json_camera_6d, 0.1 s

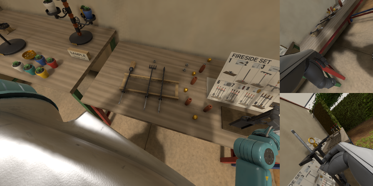R 500 59 407, 41 -69 59, 91 33 -25, 2, tips 16 36 123, 21 54 125, 4 54 125. L -349 216 670, 0 52 85, -54 72 -44, 49, tips 15 -15 124, 21 -79 126, 4 -79 125. Base. Head 33 59. Camera 1295, 0 -52 -85
{"right": {"position": [0.500, 0.059, 0.407], "rotation": [0.026, -0.641, -0.767, 0.910, 0.332, -0.247], "gripper": 0.002, "thumb": [0.016, 0.036, 0.123], "index": [0.021, 0.054, 0.125], "middle": [0.004, 0.054, 0.125]}, "left": {"position": [-0.349, 0.216, 0.670], "rotation": [0.843, 0.458, -0.282, -0.538, 0.721, -0.437], "gripper": 0.049, "thumb": [0.015, -0.015, 0.124], "index": [0.021, -0.079, 0.126], "middle": [0.004, -0.079, 0.125]}, "base": [0.000, 0.000, 0.000], "head": [0.572, 1.024]}

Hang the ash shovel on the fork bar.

{"right": {"position": [0.505, 0.047, 0.413], "rotation": [0.024, -0.644, -0.765, 0.910, 0.332, -0.251], "gripper": 0.000, "thumb": [0.018, 0.055, 0.116], "index": [0.020, 0.040, 0.120], "middle": [0.005, 0.046, 0.121]}, "left": {"position": [-0.349, 0.216, 0.670], "rotation": [0.843, 0.458, -0.282, -0.538, 0.721, -0.437], "gripper": 0.049, "thumb": [0.015, -0.014, 0.124], "index": [0.021, -0.079, 0.126], "middle": [0.004, -0.079, 0.125]}, "base": [0.000, 0.000, 0.000], "head": [0.572, 1.024]}
